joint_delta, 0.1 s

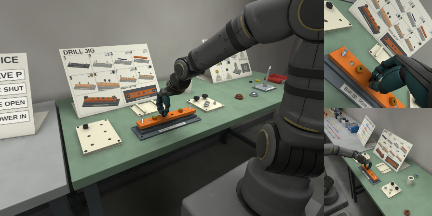R joints 45 -9 53 129 4 20 7, 448 64 64, 0 0 -100, 100 -1 0, 13, tips 13 27 105, 20 52 105, 5 52 105. Torso joints 431. Base. Camera -49 383 369, 76 -48 -44, -53 -85 0

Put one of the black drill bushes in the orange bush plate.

R507505508503490493508487t500507498i499496499m500498499 B500500500
